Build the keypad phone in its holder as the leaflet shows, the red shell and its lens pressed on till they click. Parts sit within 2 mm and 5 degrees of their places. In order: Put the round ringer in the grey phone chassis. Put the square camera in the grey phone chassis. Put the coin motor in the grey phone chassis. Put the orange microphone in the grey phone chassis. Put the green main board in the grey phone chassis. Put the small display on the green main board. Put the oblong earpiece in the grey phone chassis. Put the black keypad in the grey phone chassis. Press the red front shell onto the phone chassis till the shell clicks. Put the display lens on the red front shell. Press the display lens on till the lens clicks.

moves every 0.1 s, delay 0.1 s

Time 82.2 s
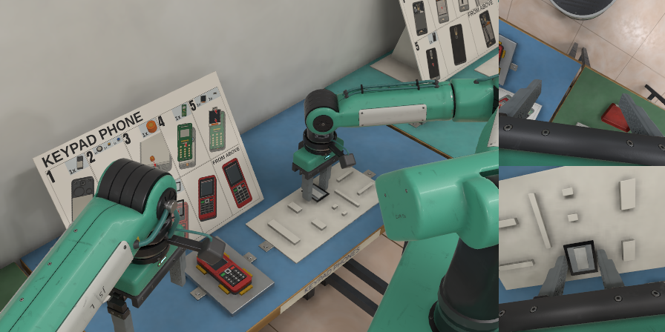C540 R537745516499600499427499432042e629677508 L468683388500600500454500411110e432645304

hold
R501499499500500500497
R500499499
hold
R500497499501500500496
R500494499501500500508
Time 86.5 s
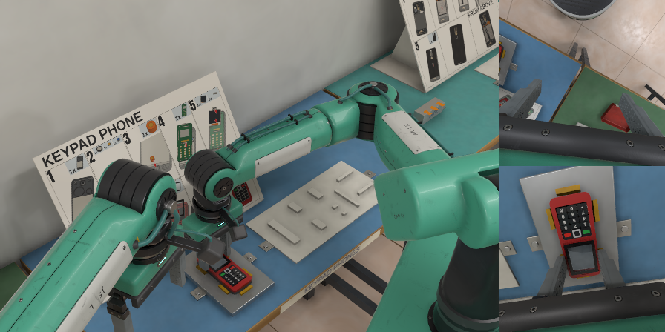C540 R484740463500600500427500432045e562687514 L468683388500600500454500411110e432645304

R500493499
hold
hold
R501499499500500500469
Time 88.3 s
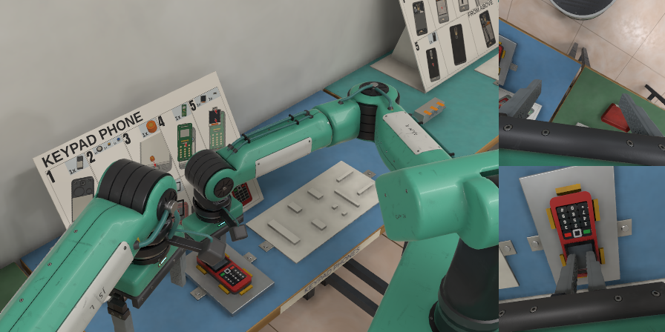C540 R484741464500600500427500432013e562688514 L468683388500600500454500411110e432645304

hold
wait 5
R500498499
R501488498500500500540
R506473496500500500540
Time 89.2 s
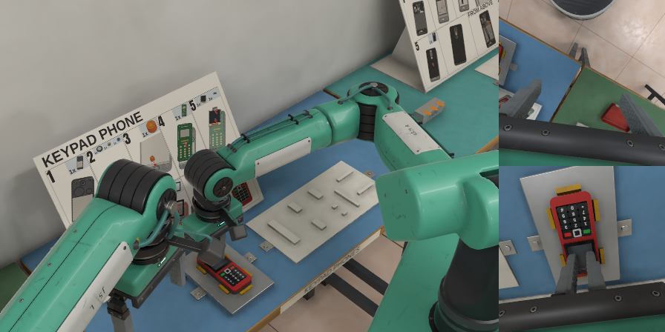C540 R484740464500600500427500432014e561688514 L468683388500600500454500411110e432645304

R512461493500500500540e504481503
R515456492500500501540
R515459492500500500540
R510471494500500500530
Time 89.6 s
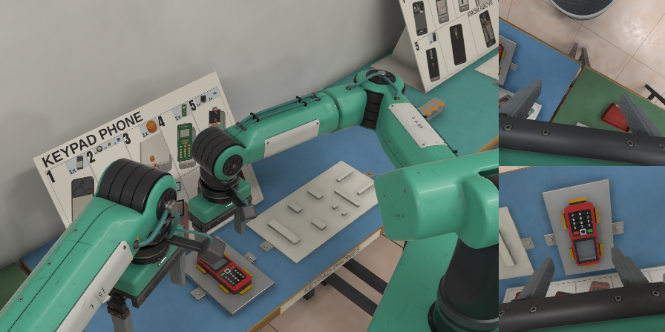C540 R489723461500600500427499432099e564680515 L468683388500600500454500411110e432645304

R505483496
R503493498
hold
hold
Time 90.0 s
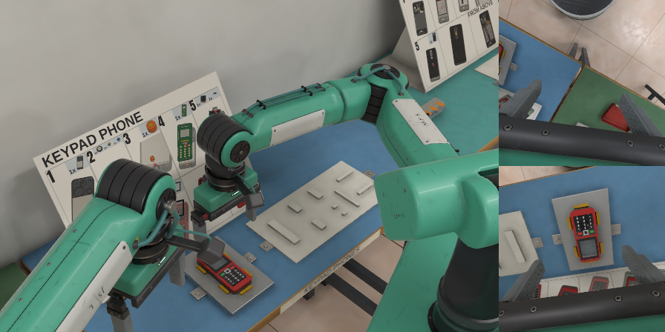C540 R491719460500600500427499432110e564678515 L468683388500600500454500411110e432645304

hold
hold
hold
hold
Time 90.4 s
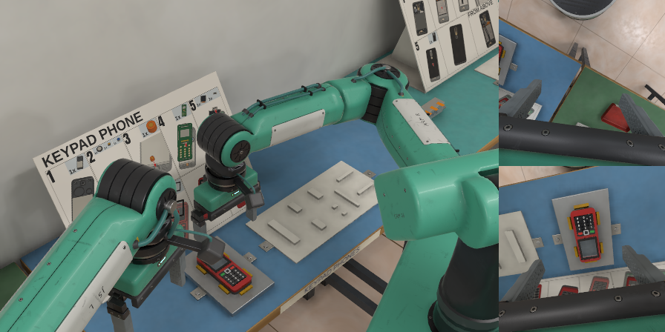C540 R491719460500600500427500432110e564678515 L468683388500600500454500411110e432645304

hold
hold
hold
hold
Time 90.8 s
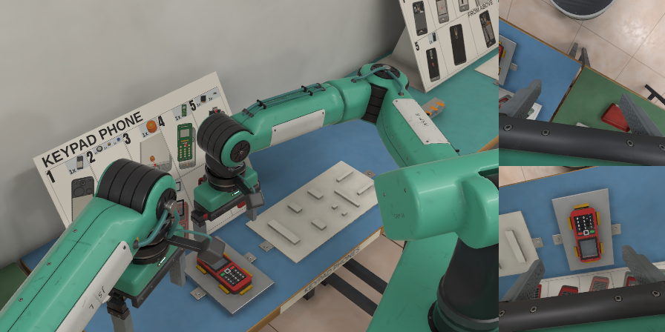C540 R491719460500600500427500432110e564678515 L468683388500600500454500411110e432645304

done
